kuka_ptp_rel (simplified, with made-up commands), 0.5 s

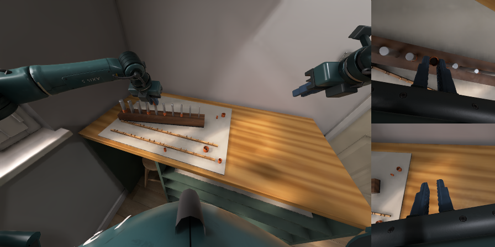R joints 126 79 -102 120 -99 76 42, 473 -349 232, 64 0 -76, 0 -100 0, 15. L joints 100 38 -96 94 -105 71 54, 589 158 117, 47 -5 -88, -10 -100 1, 15. Torso joints 266. Base. Head 1 42. Camera 113 2 418, 74 2 -67, 3 -100 0

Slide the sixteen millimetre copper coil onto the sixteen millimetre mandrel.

L: PTP_REL {A1 -2.56, A2 0.01, A3 -1.05, A4 0.30, A5 -2.57, A6 -2.26, A7 1.24}
L: GRIP(0.4)
